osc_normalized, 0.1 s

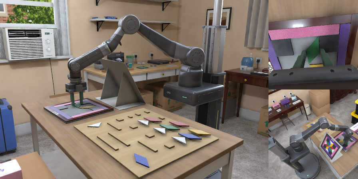R 680 -306 26, -1 0 -100, -100 -8 1, 42. Base. Camera 1174 888 428, -59 -77 -25, -80 60 0

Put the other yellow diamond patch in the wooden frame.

[-0.006, 0.013, 0.060, 0.000, 0.000, 0.000, 0.23, 0.000, 0.000, 0.000]
